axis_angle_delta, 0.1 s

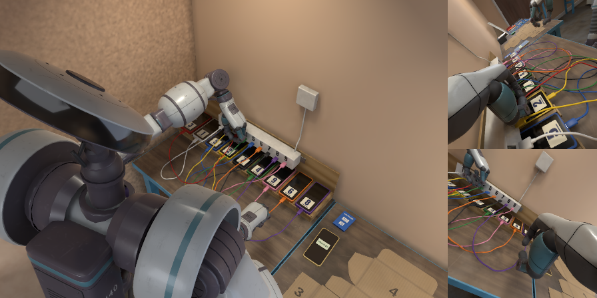R 392 -193 107, 32 -12 -94, 89 -30 34, 5, tips 24 40 134, 26 76 136, 8 54 92. L 742 41 100, 0 -2 -100, 37 93 -2, 0, tips 30 -50 133, 27 -70 137, 9 -54 84. Base. Camera -256 -379 1177, 62 29 -72, 41 -91 -1

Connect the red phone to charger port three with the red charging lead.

right position: 0.2 0.0 -0.1; rotation: -0.15 0.99 -0.03 0.2; gripper: 0.5; thumb: 0.0 0.0 0.0; index: 0.0 0.0 0.0; middle: 0.0 0.0 0.0
left position: 0.7 0.4 0.2; rotation: -0.22 0.29 0.93 0.1; thumb: -0.4 -1.3 -0.7; index: 0.3 1.8 -1.1; middle: 0.0 0.0 -0.1
base: 0.0 0.0 0.0
